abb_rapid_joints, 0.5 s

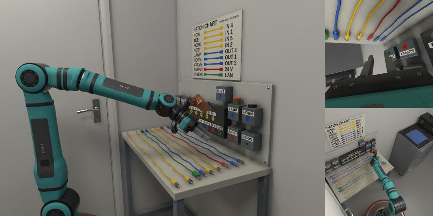R joints 23 -8 117 -50 28 65, 640 -331 114, 54 -61 -58, 77 64 4, 30. Camera 63 -1054 406, 45 88 -18, 89 -46 -3
MoveAbsJ [22.9,-7.7,117.3,-50.2,27.6,65.3], vmax, fine, tool0;
g_MoveTo 30.1;

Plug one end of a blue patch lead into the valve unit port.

MoveAbsJ [21.1,4.2,110.0,-63.9,42.0,92.3], vmax, fine, tool0;
